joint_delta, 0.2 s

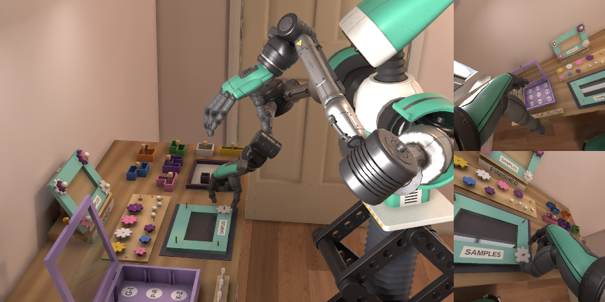R joints 58 53 -79 133 23 -104 109, 396 -174 843, 3 -1 -100, 81 -59 3, 28, tips 15 17 124, 15 76 125, 6 45 64, -10 41 58, -22 41 52. L joints 110 49 -63 122 81 -105 68, 419 125 1188, 0 0 -100, -100 0 0, 96, tips 15 12 123, 21 -106 124, 4 -106 125, -13 -107 122, -28 -104 102. Torso joints 251. Camera 616 1190 1617, -15 -90 -41, -99 15 2

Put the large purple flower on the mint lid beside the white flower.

R528494524466533513464502t500498500i500501500m500498507r500499505l500499504 L500500500499500500499500
